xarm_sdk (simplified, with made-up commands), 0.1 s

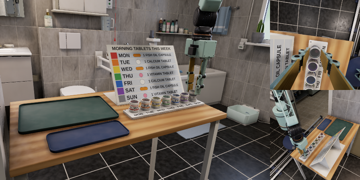R 719 -404 79, 0 0 -100, -100 0 0, 41. Camera 52 356 356, 81 -50 -30, -51 -86 6
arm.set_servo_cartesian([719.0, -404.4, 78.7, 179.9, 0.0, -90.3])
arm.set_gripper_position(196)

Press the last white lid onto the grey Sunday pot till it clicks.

arm.set_servo_cartesian([719.0, -404.4, 70.3, 180.0, 0.0, -90.3])
arm.set_gripper_position(151)
